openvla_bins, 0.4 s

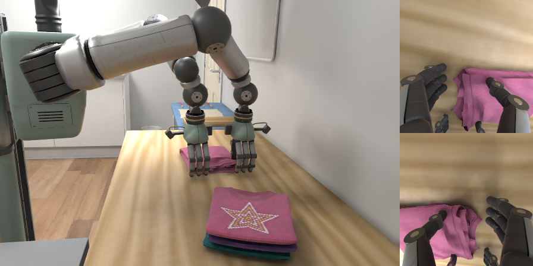R 131 97 1044, -5 95 32, 23 32 -92, 76, tips 0 -47 145, 23 46 146, 0 46 147, -23 46 147. L -15 104 1010, 0 95 33, -24 -32 92, 75, tips 0 47 145, 23 -45 146, 0 -46 146, -23 -46 146. Base. Camera 398, 3 -96 -27

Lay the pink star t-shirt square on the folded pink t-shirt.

128 131 129 128 128 128 154 128 128 128 128 128 128 128 128 128 128 128 128 128 131 129 128 128 128 154 128 128 128 128 128 128 128 128 128 128 128 128 128 128 128
